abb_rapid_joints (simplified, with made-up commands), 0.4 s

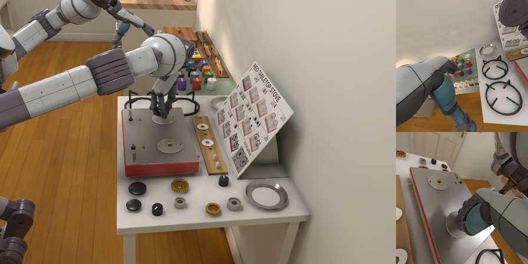R joints 147 -3 -114 61 -49 115 19, 743 109 92, 2 -1 -100, -76 -65 -1, 2, tips 21 46 153, 34 68 154, 9 70 153. L joints 129 76 -59 121 73 -100 57, 643 416 243, 1 0 -100, -94 -34 -1, 119, tips 22 29 142, 30 -145 144, 6 -145 145. Torso joints 268. Base. Camera 576 -1195 843, 19 82 -53, 98 -18 8
T_ROB_R: MoveAbsJ [147.0,-3.2,-113.7,61.4,-49.5,114.8,19.1], v10, fine, tool0;
T_ROB_R: g_MoveTo 2.1;
T_ROB_R: Set_thumb [20.8,46.5,152.7];
T_ROB_R: Set_index [33.9,67.9,153.8];
T_ROB_R: Set_middle [9.2,70.0,153.5];
T_ROB_L: MoveAbsJ [128.9,75.6,-59.1,120.5,73.3,-100.4,57.5], v10, fine, tool0;
T_ROB_L: g_MoveTo 119.0;
T_ROB_L: Set_thumb [21.6,28.6,142.3];
T_ROB_L: Set_index [29.8,-144.6,144.4];
T_ROB_L: Set_middle [5.8,-145.5,145.0];
Set_torso [268.3];
Set_base [0.0,0.0,0.0];

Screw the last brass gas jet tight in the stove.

T_ROB_R: MoveAbsJ [145.5,5.6,-112.9,63.0,-30.4,96.8,65.6], v100, fine, tool0;
T_ROB_R: g_MoveTo 0.0;
T_ROB_R: Set_thumb [22.3,59.0,148.7];
T_ROB_R: Set_index [33.0,64.9,152.7];
T_ROB_R: Set_middle [8.8,67.2,152.3];
T_ROB_L: MoveAbsJ [129.0,75.5,-59.1,120.5,73.3,-100.4,57.5], v10, fine, tool0;
T_ROB_L: Set_thumb [21.5,29.6,142.3];
T_ROB_L: Set_index [29.8,-144.7,143.8];
T_ROB_L: Set_middle [5.8,-145.9,144.9];
